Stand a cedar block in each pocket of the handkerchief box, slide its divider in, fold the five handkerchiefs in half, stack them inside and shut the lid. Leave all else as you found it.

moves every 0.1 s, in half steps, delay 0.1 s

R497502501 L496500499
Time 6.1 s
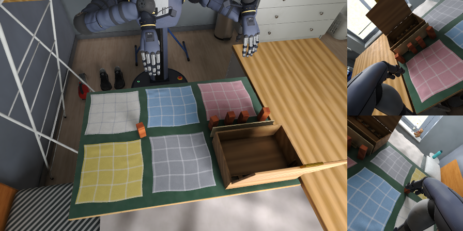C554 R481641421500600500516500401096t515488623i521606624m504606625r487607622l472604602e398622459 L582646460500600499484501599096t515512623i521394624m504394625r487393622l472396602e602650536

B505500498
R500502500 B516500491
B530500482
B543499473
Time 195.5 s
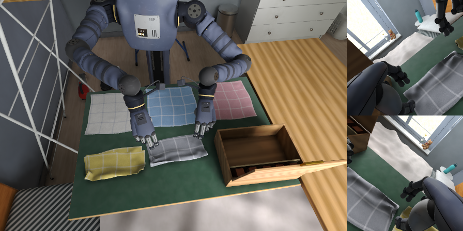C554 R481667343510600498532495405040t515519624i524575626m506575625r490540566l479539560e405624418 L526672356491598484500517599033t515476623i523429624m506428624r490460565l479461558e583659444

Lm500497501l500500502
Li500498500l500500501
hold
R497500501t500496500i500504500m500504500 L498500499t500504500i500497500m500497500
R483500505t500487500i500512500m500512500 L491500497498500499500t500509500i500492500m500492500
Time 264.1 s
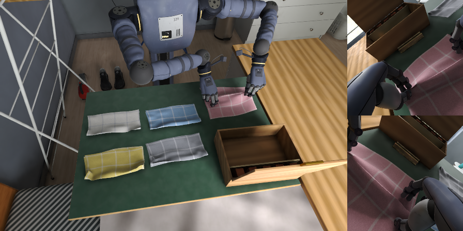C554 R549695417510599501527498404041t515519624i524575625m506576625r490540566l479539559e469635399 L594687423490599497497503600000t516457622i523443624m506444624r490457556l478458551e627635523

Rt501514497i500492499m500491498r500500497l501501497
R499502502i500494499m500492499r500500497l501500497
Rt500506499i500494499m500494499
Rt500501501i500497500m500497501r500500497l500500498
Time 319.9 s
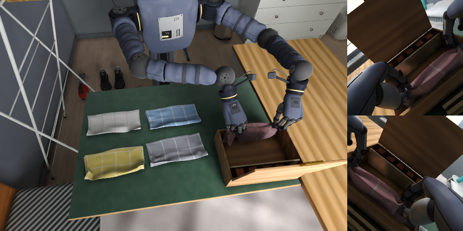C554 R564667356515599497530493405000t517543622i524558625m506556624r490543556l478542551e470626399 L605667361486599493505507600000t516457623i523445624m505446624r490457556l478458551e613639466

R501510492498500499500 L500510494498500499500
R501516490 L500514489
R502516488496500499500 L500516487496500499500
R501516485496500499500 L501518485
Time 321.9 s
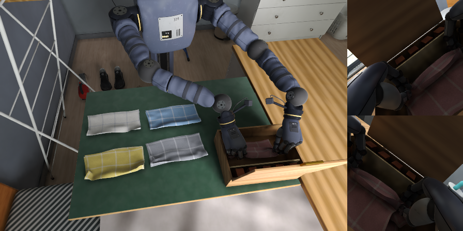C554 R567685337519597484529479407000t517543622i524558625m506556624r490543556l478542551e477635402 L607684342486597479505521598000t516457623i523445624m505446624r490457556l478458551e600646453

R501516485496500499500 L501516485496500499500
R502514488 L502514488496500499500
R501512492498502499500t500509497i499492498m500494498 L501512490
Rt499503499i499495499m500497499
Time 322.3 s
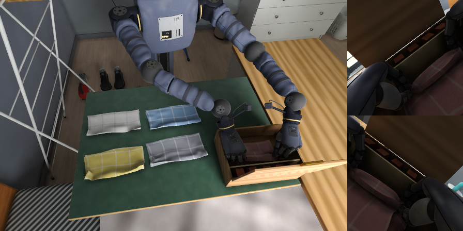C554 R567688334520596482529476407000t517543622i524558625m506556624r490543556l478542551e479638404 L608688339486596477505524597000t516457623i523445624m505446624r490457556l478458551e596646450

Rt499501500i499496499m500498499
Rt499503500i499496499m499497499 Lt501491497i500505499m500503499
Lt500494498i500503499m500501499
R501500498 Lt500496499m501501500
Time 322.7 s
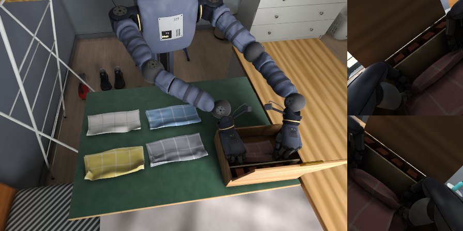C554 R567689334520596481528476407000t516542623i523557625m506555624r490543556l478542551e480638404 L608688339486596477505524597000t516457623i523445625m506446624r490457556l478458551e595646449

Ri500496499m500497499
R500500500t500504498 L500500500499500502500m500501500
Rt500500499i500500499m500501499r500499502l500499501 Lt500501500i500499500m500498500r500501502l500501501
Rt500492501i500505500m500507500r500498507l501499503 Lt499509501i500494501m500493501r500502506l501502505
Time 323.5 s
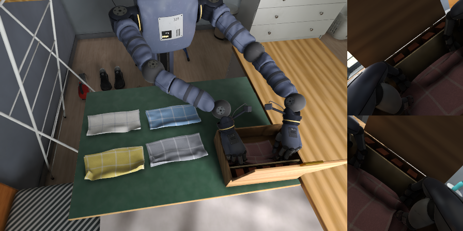C554 R567689334520596481528476407019t515530624i524564626m506564625r490541562l479539557e480638405 L608688339486596477505524597019t515470624i523436626m506437625r490459562l479460556e595646449

Rm500502500l500500504 Lm500497500r500500502l500501504
Rr500500502l500500504 Lr500500502l501500505
Rl500500503 Lr500500502
R500498500m501501500r500499501
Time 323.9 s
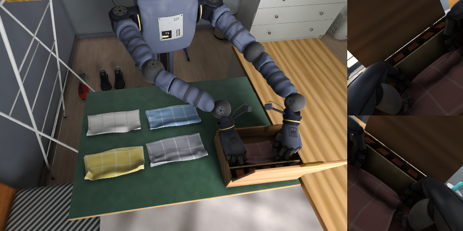C554 R567689334520596481528476407022t515528624i524565625m506566625r490541565l479539561e480638405 L608688339486596477505524597022t515472624i523435626m506434625r490459565l479461561e595646449

Rm501500500r500499501 L502498501r500501501
R502498501m500499500
L502498501
R500496500t500499501i500501500m499500500 L500496500t500501501i500499500m501499501
R500488500m500501500l500500499 L500486500l500500499
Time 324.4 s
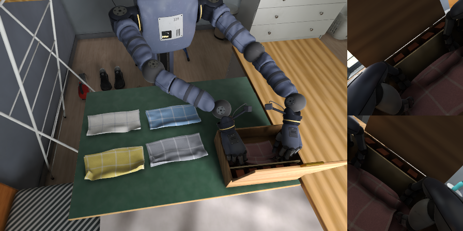C554 R567688334520596481528476407022t515528624i524565625m506565625r490540566l479539563e481638405 L608688339486596477505524597022t515472624i523435626m506434625r490460566l479461562e595646449

R500478500 L500476500502500501500t500501500
R499466502502498501500l500500498 L499466502503500499500
R499460504504498501500t500496500i500504500m500504500 L497460503503500499500t500503500i500496500m499497500l500500498
R498456506504500501500t500492500i500508500m500508500l500500498 L498456506504500499500t500508500i500491500m499493499
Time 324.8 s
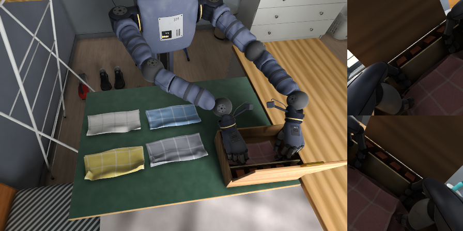C554 R568684334520596482529476407024t515527625i524566625m506566625r490540566l479539561e480636404 L608684339486596478504523597024t515473624i523434626m507433626r490460566l479461562e596644449

R499458510504500501500 L499458510e518478509
R495456513504500501500i500505500 L501458515504500499500
R495454520504500501500 L500454519
R495454521504500501500 L496456522504500501500
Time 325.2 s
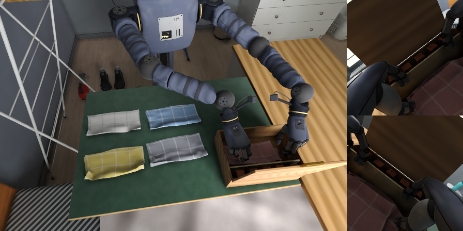C554 R567675336519597484529479407039t515520625i524574626m506574625r490540566l479539560e478631402 L608675341486597480504521598039t515480625i523426626m506426625r490460566l479461560e599640451

R493460521504500501500 L498460523504500499500
R494468517504500501500 L500466519504500499500
R495476513 L500474513
R497486508502500501500 L498486506
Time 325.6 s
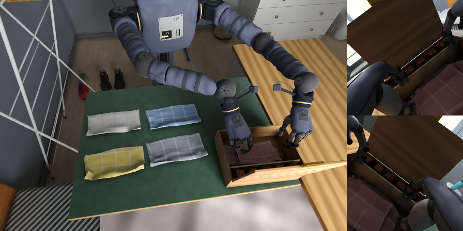C554 R566667340518597487529482406040t515520625i524574626m506574625r490540566l479539560e474626400 L608666345487598483504518598040t515480624i523425626m506426625r490460566l479461560e604637454

hold
hold
L500502500t500497500i500502500
L494510500501500498500t500493500i500510500m500509500
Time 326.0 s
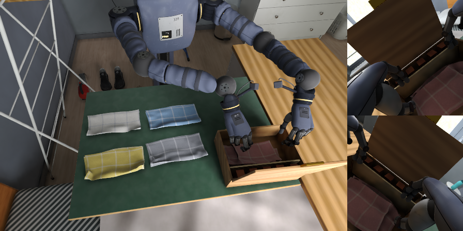C554 R565665341518598487529483406040t515520625i524574626m506574625r490540566l479539560e474625400 L608665346486598483504518598040t515480624i523425626m506426625r490460566l479461560e604637455

L486520497501498496500i500512500m500512500
L481528493500494494500t500495500i500506500
L478534490500494494500t500496500i500504500
L477538492500494494500t500496500
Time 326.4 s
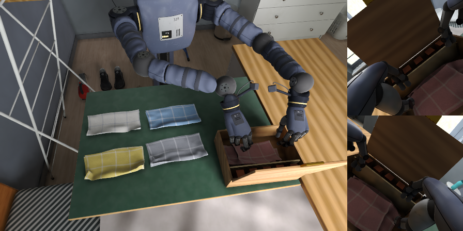C554 R565665341518598487529483406040t515520625i524574626m506574625r490540566l479539560e474625400 L605669345490598483502517598023t515474624i523435626m506437625r490460566l479461560e604638455

L477540492498494493500t500498500
L483540494499494496500t501495499i500504499m500503500r500500499l500500499
L489538496499496497500t500498500i500501500m500500501r500499500
L494536498m500499500r500500501e499510502
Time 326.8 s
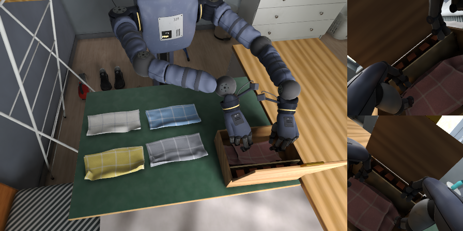C554 R565665341518598487529483406040t515520625i524574626m506574625r490540566l479539560e474625400 L601677343494598483499517598016t515469624i523439625m506439625r490460566l479461560e603642455

L497536501i500499500r500500501
L502534501
L500536500
L500534500
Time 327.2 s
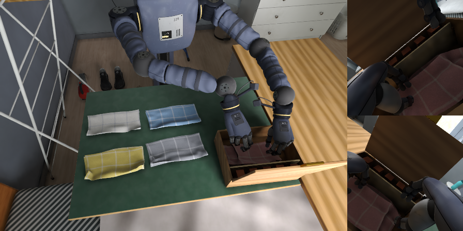C554 R565665341518598487529483406040t515520625i524574626m506574625r490540566l479539560e474625400 L601685343495598482499518598017t515469625i523438625m506437625r490460566l479461559e603645455

L500532500
L500526500
L499520502
L499510502
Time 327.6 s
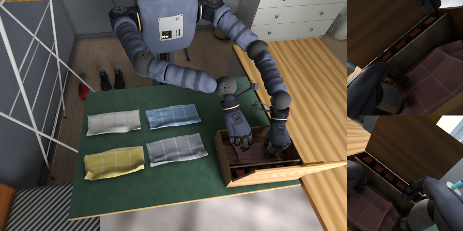C554 R565665341518598487529483406040t515520625i524574626m506574625r490540566l479539560e474625400 L601692343495598482499518598017t515469625i523438625m506437625r490460566l479461559e601648455

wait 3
L500500500
hold
L498502499
hold
hold
L501502498
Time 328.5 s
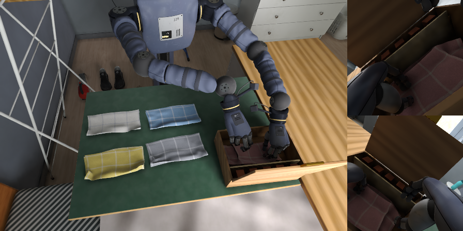C554 R565665341518598487529483406040t515520625i524574626m506574625r490540566l479539560e474625400 L600693343495598482499518598017t515469625i523438625m506437625r490460566l479461559e601649455

L504502495
L507502492
L508502490t500499500
L508502490
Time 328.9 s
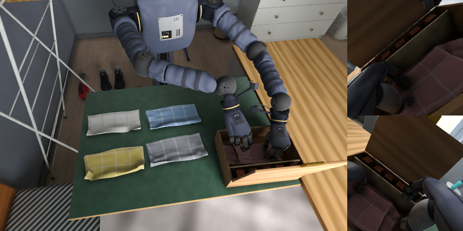C554 R565665341518598487529483406040t515520625i524574626m506574625r490540566l479539560e474625400 L601693342495598482499518598017t515469625i523438625m506437625r490460566l479461559e600649454

L507502492
L505502491
L507502492
L507502492
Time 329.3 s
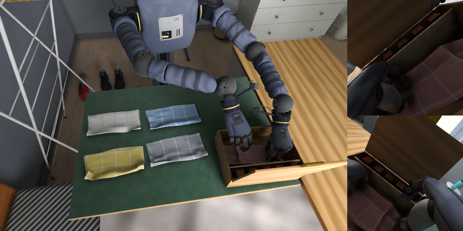C554 R565665341518598487529483406040t515520625i524574626m506574625r490540566l479539560e474625400 L603693341495598482499518598016t515468625i523438625m506437625r490460566l479461559e598648452

L507502492
L505502491t499501499
L508502490
hold
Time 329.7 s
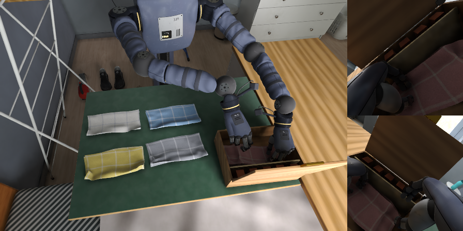C554 R565665341518598487529483406040t515520625i524574626m506574625r490540566l479539560e474625400 L604693339495598482499517598016t515468624i523438625m506437625r490460566l479461559e596647450

L501502496t499501500
Lt500499500i500502500m500501500r500500499
Lt500494499i500504499m500503499r500500498l500500499
Lt501490497i499506498m500505498r500500497l501500497
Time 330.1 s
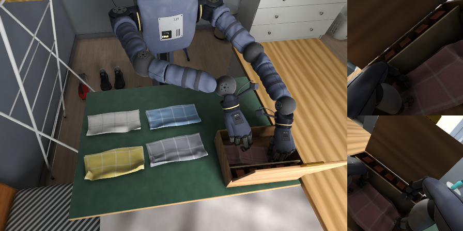C554 R565665341518598487529483406040t515520625i524574626m506574625r490540566l479539560e474625400 L605693338495598482499518598015t515468624i523439625m506438625r490460566l479461559e594646448

R496498501 L500490500t501492498i499503499l501500498
R487492506e481504493 L499468502t500499500i500498500m500499500r500500499l501500500
R480488510502500501500 L500446506501500498500t499508502i501494501m500495501r500500502l500500502
R474488512 L499436508t499510503i501493501m500494502
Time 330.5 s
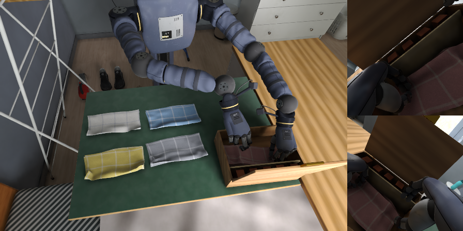C554 R564664342518598488529483406040t515520625i524574626m506574625r490540566l479539560e472625399 L605689338495598482499518598005t516461622i523441624m506441624r490460564l479461557e595645449

R473486516502500501500t500498500i500502500m500502500 L496430511502500501500t499514502i501489501m500490501r500500502
R474488519502500501500 L493430519501500503500t500514501i500488501m500488501l500500501
R475490523504500501500 L490428528502500505500
R477490528 L487428538504502506500i500495500
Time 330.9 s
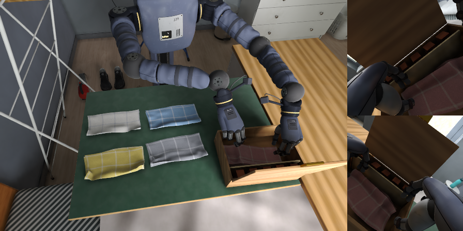C554 R558662345517598489529484406043t515518625i524576626m506576625r490540566l479539560e465624397 L604675342495598483498517599033t515477624i524429626m506429625r490460566l479461559e600641452

R474490531501502503500 L483436543504502506500
R472494532 L480452546504500506500e535482532
R466496530502500501500 L473472546t500502500i500498500m500498500
R456500527504500501500 L464488542503500503500t500502500
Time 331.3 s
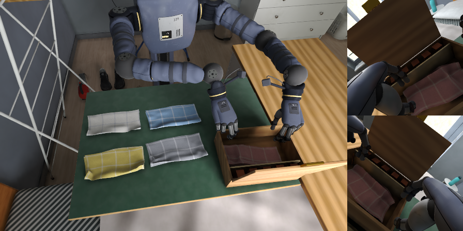C554 R552660352516598490529485405043t515518625i524576626m506576625r490540566l479539560e459623395 L600663351491599486498514599040t515481624i524426626m506426626r490460566l479461559e607637458

R446502526 L452498540504502501500
R436504526504500501500 L439502540504500501500
R427506527 L427504538504500501500
R420506527504498501500 L416502538504498501500
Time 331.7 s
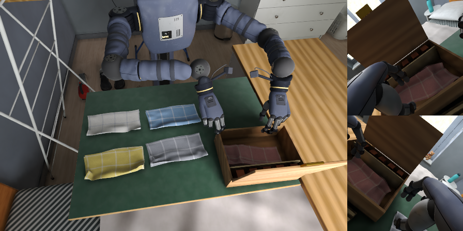C554 R540661357515598492528487405043t515518625i524576626m506576625r490540566l479539560e447623393 L588662359490599488498512599044t515482624i524424626m506424626r490460566l479461559e612638464

R414508527505498504500 L408502538504498499500
R410508526 L404504538504498499500
R412510526504500501500 L402506537504500501500
R415512525504498501500 L404506536504500501500
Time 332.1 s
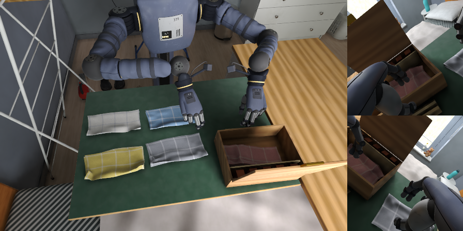C554 R522662363514599493529490405043t515518625i524576626m506576625r490540566l479539560e429624393 L569663367490599490496510599044t515482624i524424626m506424626r490460566l479461559e612639464

R419512526506498502500 L411506536504498501500e484498479
R423512526 L418506535504498501500
R427514525504500501500 L426508535504498501500
R433518527504498501500 L430516535504498499500
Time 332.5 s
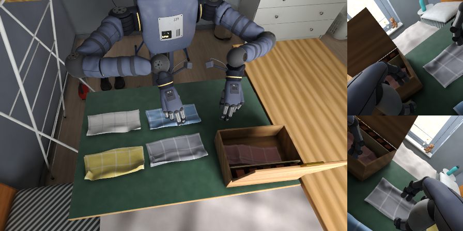C554 R505665368514599496530492405043t515518625i524576626m506576625r490540566l479539560e411625398 L550664375489599492495508600044t515482624i524424626m506424626r490460566l479461559e609640460

R435524528 L432522535504498499500
R435530528503498503500 L432528535504498501500
R438532527 L435532534
R444534527504498501500 L439536534502498501500
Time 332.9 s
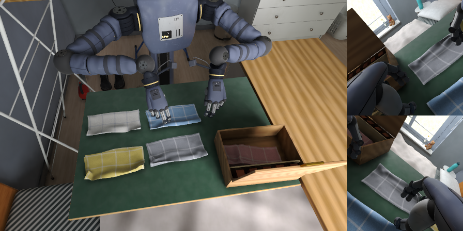C554 R491670374512599498531494405043t515518625i524576626m506576625r490540566l479539560e397627404 L536669382489599494493505600044t515482624i524424626m506424626r490460566l479461559e604643456

R451532525 L450532529503498499500
R459524519 L460526524503498499500
R473516512502500501500 L473516516502498501500
L487508506
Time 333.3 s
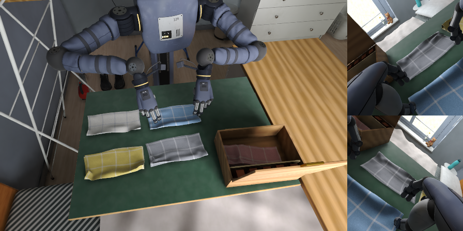C554 R481676379512599500532496405043t515518625i524576626m506576625r490540566l479539560e387629412 L525676388490599496492504600044t515482624i524424626m506424626r490460566l479461559e599647452

R499502502
hold
hold
R503508497t500504500i500499500m500499500 L501510496t500498500i500501500m500501500
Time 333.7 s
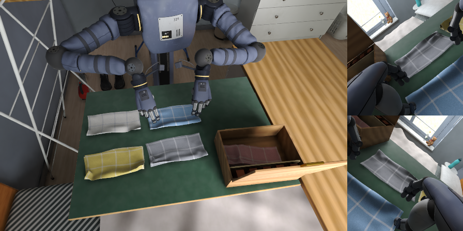C554 R480677379512599501532497405043t515518625i524576626m506576625r490540566l479539560e385629413 L525676388489599496492503600044t515482624i524424626m506424626r490460566l479461559e598648452

R507520492502498501500t500510498i500496499m500496499r500500499l500500499 L501520492502502501500t501491499i500504499m500504499r500500499l500500499
R510530489t500504500i500498500m500499500r500500499l501500500 L501528485t500497500i500502500m500502500r499500500l501500500e501506503
R512532485502496501500t501509498i500495499m500495499r500500498l500500499 L500532483502504501500t500491499i500505500m500505499r500500499l500500499
R514534486t500497500i500498500m500498500r500500501l500500501 L500534483t499501500i500501500m500502500r500500501l500500501
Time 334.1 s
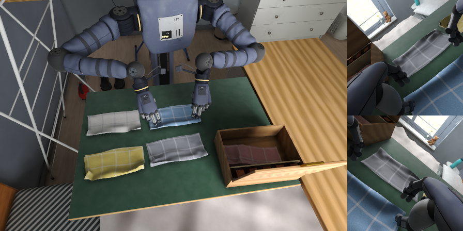C554 R481681377512599502533498406035t515524624i524574625m506574625r490540565l479539559e387631412 L525681386489599497493502600036t515477624i524427625m506426625r490460566l479461559e597649452

R511536487502498501500t500503500i500498500m500497500r500500501l500499500 L501536485503504499500t500495499i500503499m500503499r500500499l500499500
R510534491t499495501i500500501m500500501l500500501 L502534488t500504501i500499500m500500501r500500501l500500501
R505530493500498500500 L500530494
R503526497 L499526497i500499501
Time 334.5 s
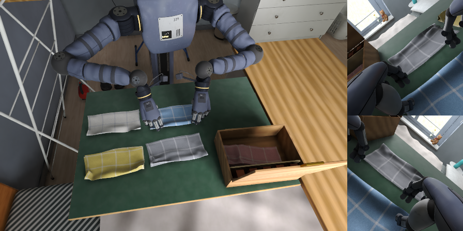C554 R484689375511599503535499406032t515524624i524572625m506571625r490540566l479539560e389634410 L525688383489599499495501600032t515476624i524429625m506429625r490460566l479461559e596652452

R500522500 L498522499
R499520502 L500522500
R500518500 L502520501
R502516501 L502516501
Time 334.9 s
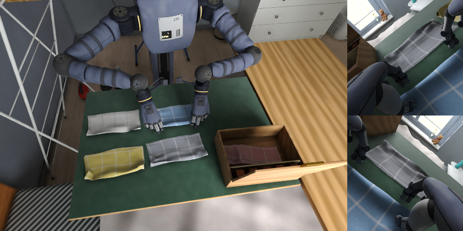C554 R484693374511599503535499407035t515522624i524572626m506572626r490540566l479539560e390636410 L525693383489599499495501600035t515478625i524428626m506428626r490460566l478461560e596655453

R500512500 L500512500
R500506500
hold
Rm500501500
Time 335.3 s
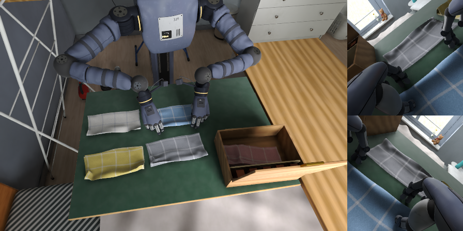C554 R484695375512599503536499407035t515522624i524572626m506572625r490540566l479539560e390637410 L525695383489599498495501600035t515478625i524428626m506428626r490460566l478461560e596656454

Rt501500500
Rt501502500i500498500m500499500 Lt500498500i500502500m500501500
R497504501t501506499i500496499m500497499r500500499l500500499 L499502502t500497500m500502500
R496504505t501511498i499494499m500495499r500500497l501500497 L501502504t500496500i500504500m500504500
R498504506t501516496i499492498m500492498 L500502506t500493499i500503499m500503499r500500499l500500499
R498504506t501514497r500500497 L500502506t501488497i499506498m500506498r500500497l501500497
R498502506498500499500t501511498i500494499m500494499r500500497l501500497 L500502506497500501500t501482495i499509498m500508497
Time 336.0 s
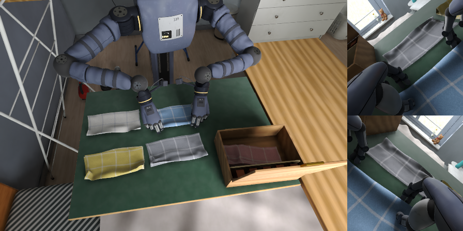C554 R484695375511599503535499406020t516531623i523565625m506567624r490540564l479539558e390637410 L525695384489599499495501600028t515474625i524432626m506431625r490460566l478461560e596656454

R497500508t500504500r500500497 L500500506t501486496i499507499r500500497l501499497
R497500508496500499500t500504499i500496499m500496499r500500497 L500498506496500501500t501488496i499507499m500506498r500500497l501499497
R497498508492500497500t500504498i500496499m500495499r500500497l500500498 L500496506492500499500t501493498i500505499m500505499r500500497
R497498509492500497500t500505498i500496499l500500498 L499498508492500499500t501494499i500504499r500500497l500500498
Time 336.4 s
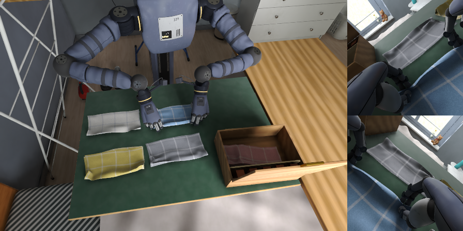C554 R483696376512599501535497407004t516541621i523560624m506561623r490540560l479539555e389638411 L525695385489599497495503600003t516457620i523440624m506439622r490460562l479460556e597657455

R499498510492500497500t500504499i500496500m499497500r500501497l500500498 L499498510492500499500i500504499m500504500r500500497l500500498
Rt500505499i499496500m499497500l500501498 L500500506t500494498i499505499m500505499l500500498
R499500502498500499500 Lt500495499r500499497l500499498
Rt500504499i499496499r499501499 Lt500498500i500505499m499504499l500499498
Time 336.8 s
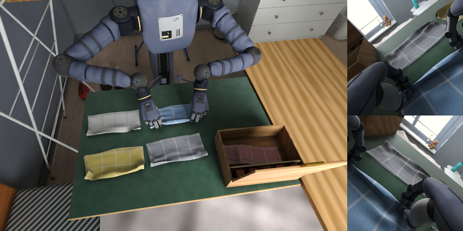C554 R483695378514599496535491407000t516543620i523557624m506557623r491540557l479540552e387638413 L524695386489599491495508600000t517455620i523441624m506441623r490460559l479460553e598658457

Rt500501500i500497499m500499500l500501499 Lt500501501i500503500m499502500
Rt500499501i500498500m501500501r499502499 Lt499503502i500502500m500501500r500499499l500499499
Lt499502501i500502500m500501500
Rl500501500 Lm500502500r499498499
hold
